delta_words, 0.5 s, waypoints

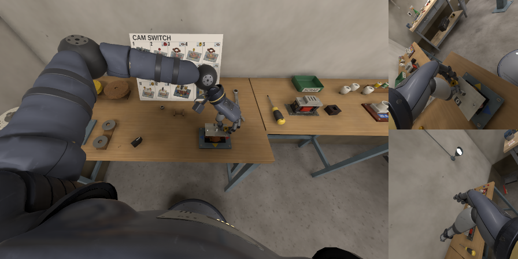R 505 68 121, -20 4 98, 98 0 20, 96, tips 15 -12 123, 21 106 124, 4 106 125, -13 107 122, -28 104 102. L 123 454 309, 0 100 0, -92 0 39, 10, tips 18 -36 123, 24 -60 124, 4 -61 124, -10 -43 56, -22 -42 51. Head 14 56. Camera 1395, 0 83 56, 100 0 0

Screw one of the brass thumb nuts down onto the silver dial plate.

R down 1 near 1 L right 1 up 1 cw 6 close 10t493468483i497516493m502517491r500500500l500500500 E499500
